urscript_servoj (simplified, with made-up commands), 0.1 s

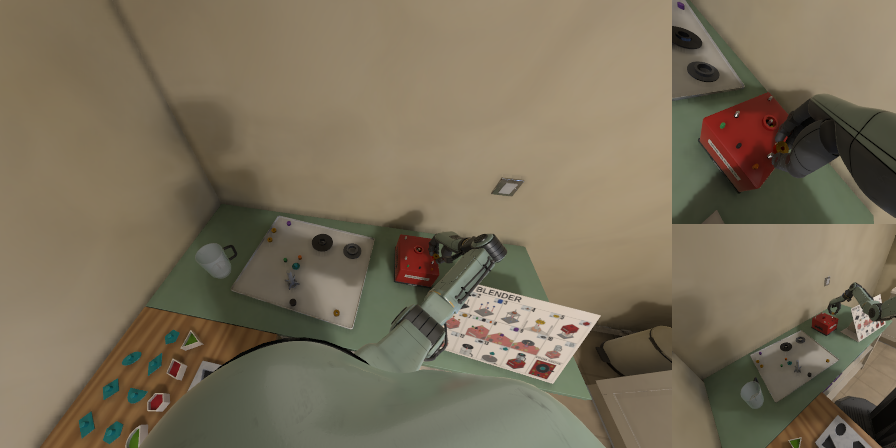R joints 78 38 62 31 -79 -58, 335 -631 181, 0 0 -100, 94 -34 0, 18, tips 20 38 149, 30 75 150, 8 74 149, -14 52 67. Torso joints 826. Base. Head -29 49. Camera 98 -37 953, 57 -31 -76, -48 -88 0
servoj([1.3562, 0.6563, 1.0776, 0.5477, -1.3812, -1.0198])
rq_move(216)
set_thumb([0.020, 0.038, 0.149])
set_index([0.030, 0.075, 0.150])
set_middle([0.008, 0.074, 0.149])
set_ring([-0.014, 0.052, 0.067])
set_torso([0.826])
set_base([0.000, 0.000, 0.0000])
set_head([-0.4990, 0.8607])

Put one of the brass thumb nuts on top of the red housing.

servoj([1.3577, 0.6441, 1.0596, 0.5537, -1.3456, -1.0437])
rq_move(248)
set_thumb([0.021, 0.053, 0.145])
set_index([0.029, 0.067, 0.147])
set_middle([0.008, 0.067, 0.147])
set_base([0.000, 0.000, 0.0002])
